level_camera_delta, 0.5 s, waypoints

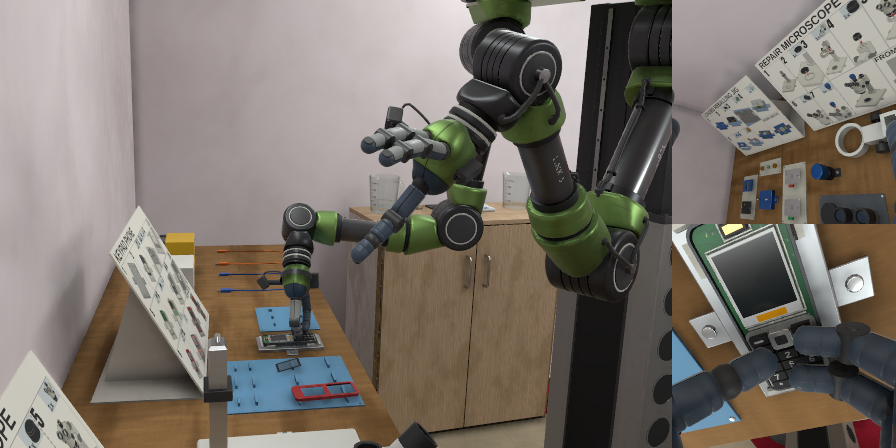R -62 534 1367, 7 100 -6, 8 6 100, 7, tips 0 -13 129, 12 14 131, -12 10 130. L 40 125 687, -69 37 -62, -8 81 58, 126, tips 0 75 145, 12 -74 147, -12 -74 147. Base. Camera 557, 1 21 98, 100 -3 0

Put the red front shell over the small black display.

R501492497500499500514t500489500i500508499m500513501 L500500500 B500500500
